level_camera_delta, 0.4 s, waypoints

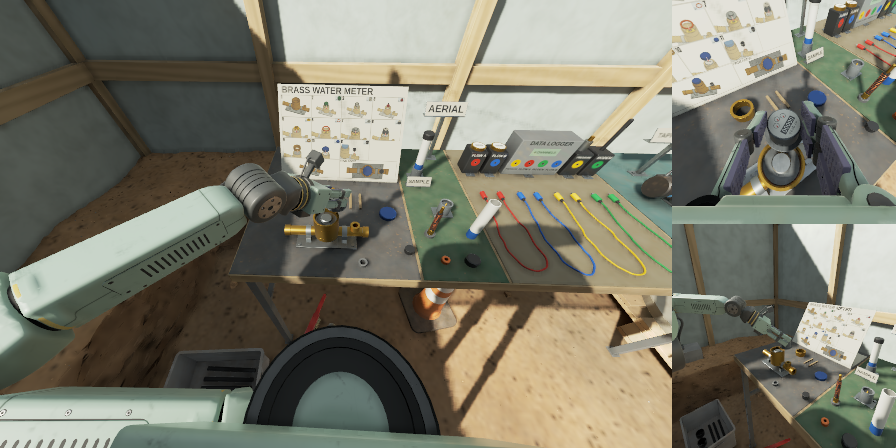R -3 374 419, 48 58 65, 80 0 -60, 42. Camera 522, 0 76 65, 100 0 0

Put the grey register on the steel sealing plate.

R474504470500508500495
